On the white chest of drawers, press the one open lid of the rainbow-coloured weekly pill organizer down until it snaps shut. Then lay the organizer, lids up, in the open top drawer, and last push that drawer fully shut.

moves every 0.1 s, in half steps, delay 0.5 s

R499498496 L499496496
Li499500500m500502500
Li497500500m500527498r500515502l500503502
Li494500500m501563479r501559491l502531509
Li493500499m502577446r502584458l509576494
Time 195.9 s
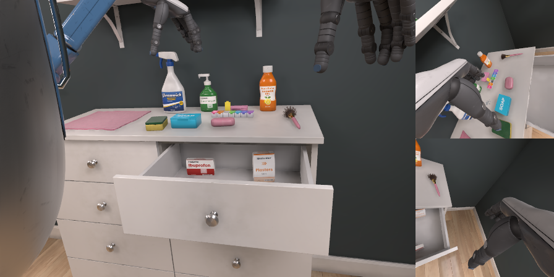C519 R565511387500600499586501550136t521485675i530648677m506649678r482650673l460647646e585449268 L472501497500600499414499449137t521515675i530352677m506351678r482350673l460353646e367513459

Lm503554439r503570425l510586454
Lm502522458r502530440l506554436
Lm501504484r501506471l501513452
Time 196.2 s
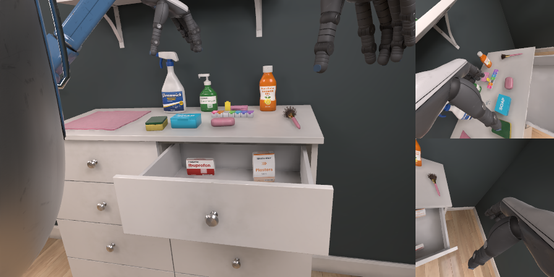C519 R565511387500600499586501550136t521485675i530648677m506649678r482650673l460647646e585449268 L472501497500600499414499449137t521515675i529352677m506359678r482354673l460354646e367513459

Lm500501491r501500495l499498479
Li500499500r501500493l501498492
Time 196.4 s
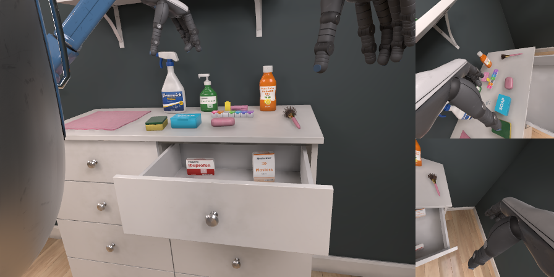C519 R565512387500600499586501550136t521485675i530648677m506649678r482650673l460647646e585449268 L472501497500600499414499449110t521516675i524353677m507417653r483412660l464392655e367513459

L505506503500496500500t500497501i500502500
L518520514500490500500t500493501i500506500l501500498
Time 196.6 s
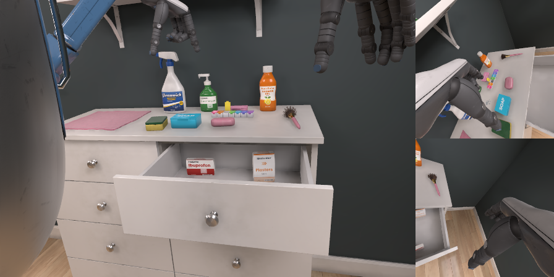C519 R564511387500600499586501550136t521485675i530648677m506649678r482650673l460647646e585449268 L472501497500600499414499449098t521516675i522357678m508437615r485443605l470447607e367513459

L533536524500484500500t500490501i500509500m500500499
L544546534501478499500t500489501i500509500
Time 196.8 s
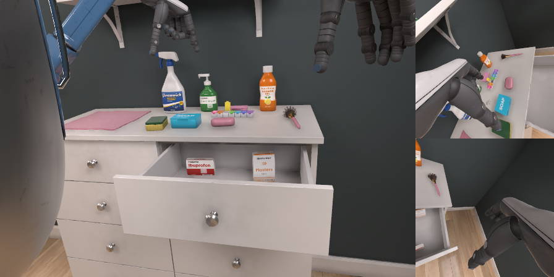C519 R565511387500600499586501550136t521485675i530648677m506649678r482650673l460647646e585449268 L472501497500600499414499449097t521516675i522357678m509438610r485444600l469445589e367513459

L550554538501472499500t499490500i499509500
L556560541503470497500t499490500i499510500
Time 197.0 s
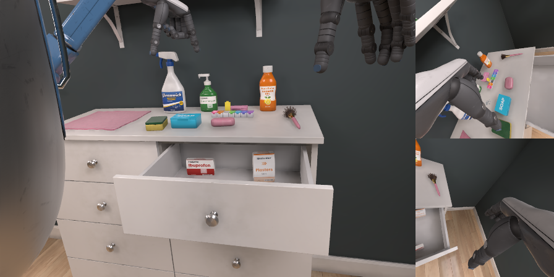C519 R565512387500600499586501550136t521485675i530648677m506649678r482650673l460647646e585449268 L472501497500600499414499449097t521516675i522356678m509438607r486443596l469445586e367513459

L559564544504470499500t500490500i500510500
L559564544504470499500t500490500i500511500e558532502
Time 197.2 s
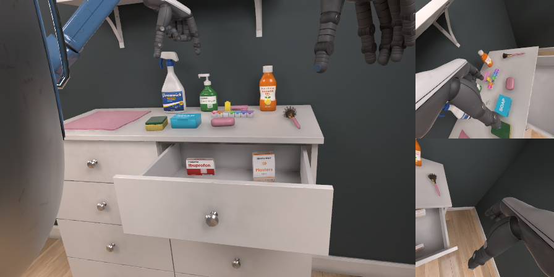C519 R564511387500600499586500550136t521485675i530648677m506649678r482650673l460647646e585449268 L476506500499600498417498444086t522508677i522364678m509438606r486443594l470445585e369513459

L557562546503470497500t500489500i500511500
L559564544504468496500t500490500i500504500
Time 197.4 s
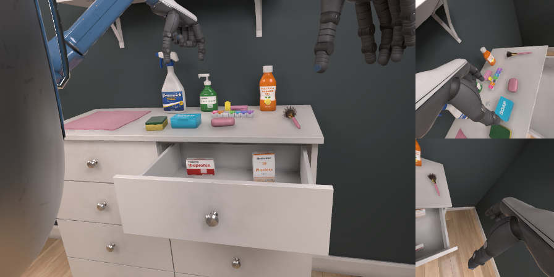C519 R565512387500600499586500550136t521485675i530648677m506649678r482650673l460647646e585449268 L480510504499600498422498438079t522504677i522368678m509438605r486443594l470445585e370513460

L559564544506468497500t500498500
L559564544504470499500t501493499i501510499m500500498r500499498l500500498
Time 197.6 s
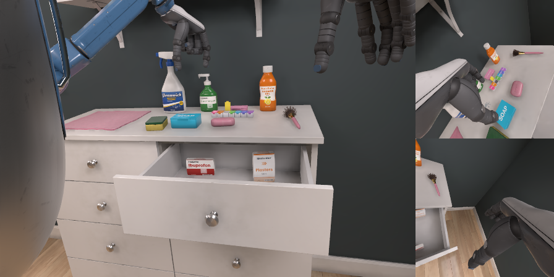C519 R565512387500600499586500550136t521485675i530648677m506649678r482650673l460647646e585449268 L488519510499600498431498428067t521495677i521376678m509438605r486443594l470445585e375514461

L556558541504472499500t500501500i500502500m501500500r499500500l501500500
R499498499 L549552537504474499500t500497500m500500501
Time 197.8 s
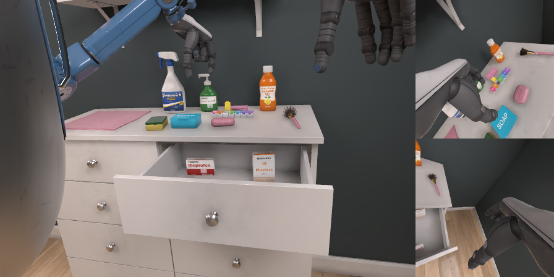C519 R565512387500600499586500550136t521485675i530648677m506649678r482650673l460647646e585449268 L494526515499600498439497421057t521489677i521383678m509438605r486443594l470445585e382517461

L538540528506478497500t500499500m500500501r500500501l500500501
L529530520506484497500t500497500i500499500
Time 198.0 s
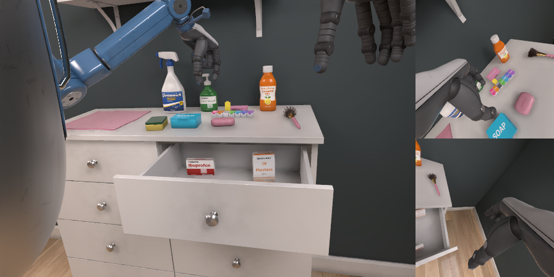C519 R565512387500600499586500550136t521485675i530648677m506649678r482650673l460647646e585449268 L500533520499600498449498414052t521484677i521384678m509438605r486443594l470445585e389521461

L516518512504490499500
hold
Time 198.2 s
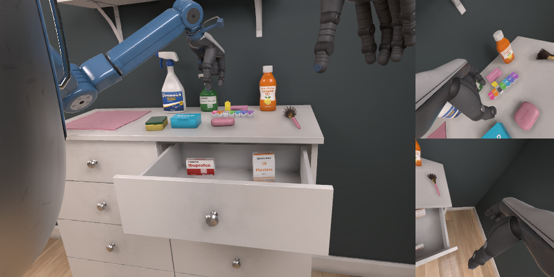C519 R565512387500600499587500550136t521485675i530648677m506649678r482650673l460647646e585449268 L506540525499600498458498409046t522482676i522391678m509438604r486443593l470445584e398524460

hold
L499496496
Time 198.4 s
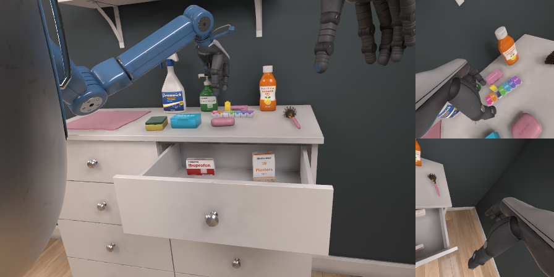C519 R565512388500600499586501550136t521485675i530648677m506649678r482650673l460647646e585449268 L510545528500600498465498406048t521482677i521387678m509438606r486443594l470445585e403526459

hold
L500496497
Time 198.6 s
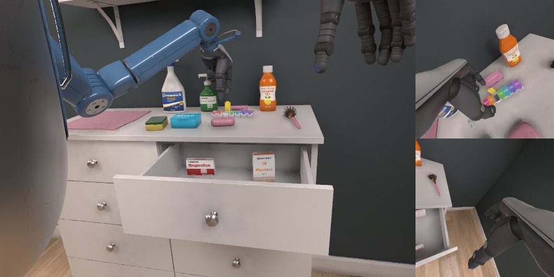C519 R565512388500600499586501550136t521485675i530648677m506649678r482650673l460647646e585449268 L513547530500600499469499405047t521480677i521387678m509438605r486443594l470445585e406527459

L499494496
R499498496
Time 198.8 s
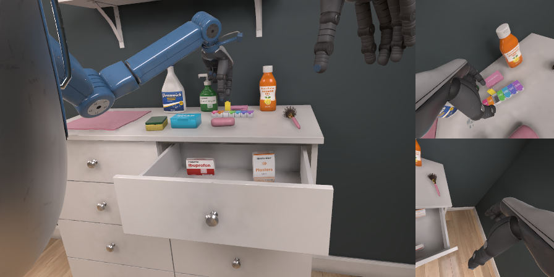C519 R564511388500600499586501550136t521485675i530648677m506649678r482650673l460647646e585449268 L513547530500600499469499405047t521480677i521387678m509438605r486443594l470445585e406527459

hold
hold
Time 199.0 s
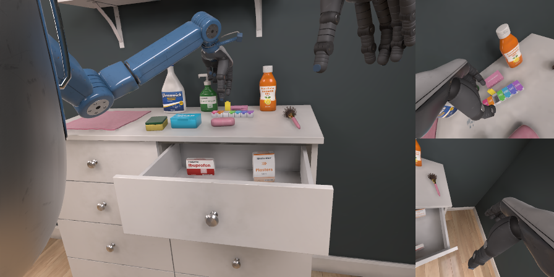C519 R564511388500600499586501550136t521485675i530648677m506649678r482650673l460647646e585449268 L513547530500600500469500405047t521480677i521387678m509438605r486443594l470445585e406527459

hold
L500516497
L499536499
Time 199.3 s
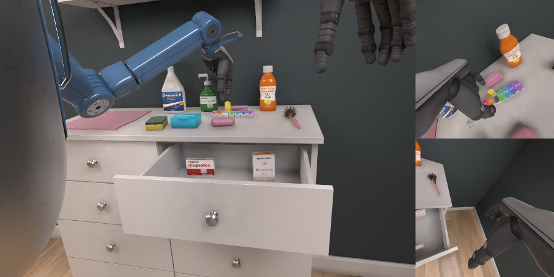C519 R565512388500600499586501550136t521485675i530648677m506649678r482650673l460647646e585449268 L513547530500600500469500405047t521480677i521387678m509438605r486443594l470445585e406527459

L497546494500500503500
L495538491499500501500
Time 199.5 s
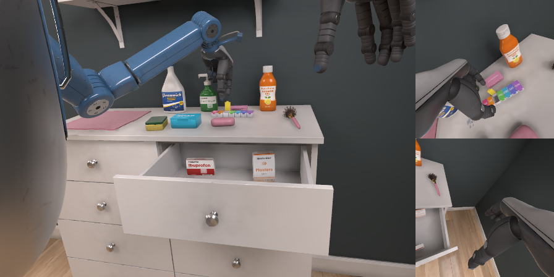C519 R564512387500600499586501550136t521485675i530648677m506649678r482650673l460647646e585449268 L513547530500600500469500405047t521480677i521387678m509438605r486443594l470445585e406527459

L495520486494500503500
L494502481490500504500
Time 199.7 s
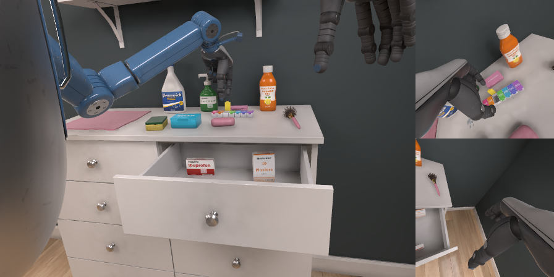C519 R564511387500600499586501550136t521485675i530648677m506649678r482650673l460647646e585449268 L513548530500600500469500405047t521480677i521387678m509438605r486443594l470445585e406527458

L494490478487500504500
L493490477486500505500
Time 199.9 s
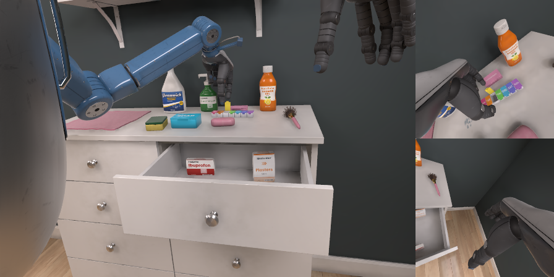C519 R564512388500600499586501550136t521485675i530648677m506649678r482650673l460647646e585449268 L512554530499600499469499405047t521480677i521387678m509438605r486443594l470445585e406529457

L493490480486500505500
L494490478487500504500
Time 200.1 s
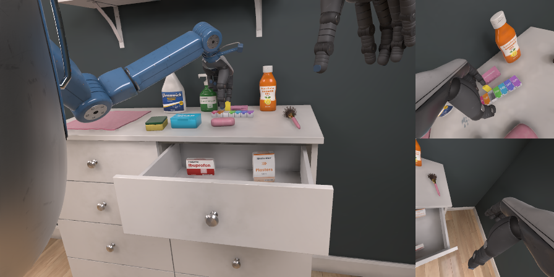C519 R564512388500600499586501550136t521485675i530648677m506649678r482650673l460647646e585449268 L512557529499600497469497405047t521480677i521387678m509438605r486443594l470445585e405530457

L493494480488500505500
L493496480488500505500
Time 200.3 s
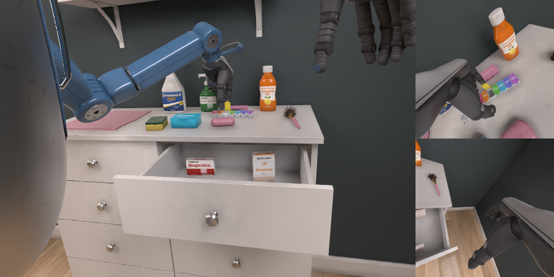C519 R564511387500600499586501550136t521485675i530648677m506649678r482650673l460647646e585449268 L511556527497600493470493405047t521480677i521387678m509438605r486443594l470445585e406529457

L495498483490500504500
L497498484491500502500
